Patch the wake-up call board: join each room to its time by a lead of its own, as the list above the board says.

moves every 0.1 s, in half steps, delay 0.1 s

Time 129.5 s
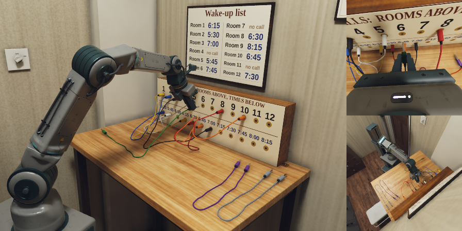C517 R525579540541583538568500427013e449521445

R502500504
hold
hold
hold
R508498510
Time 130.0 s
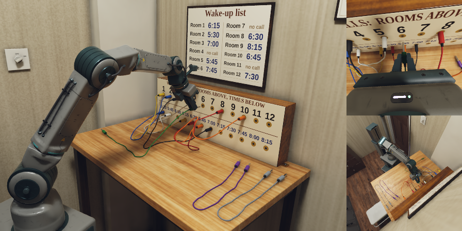C517 R526579541541582539568500427013e451522446

R517496518500502500500
R521498520e523518517
R516498515e520516513
R516500515e518516513
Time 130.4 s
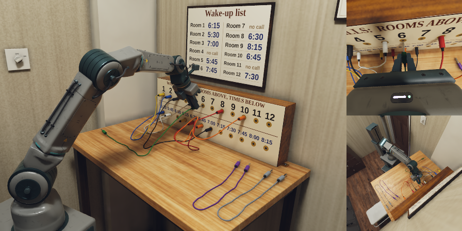C517 R528579544541583538567500426013e454525449

R518500516e518516516
R519500519
R521500520501500498500
R521502520
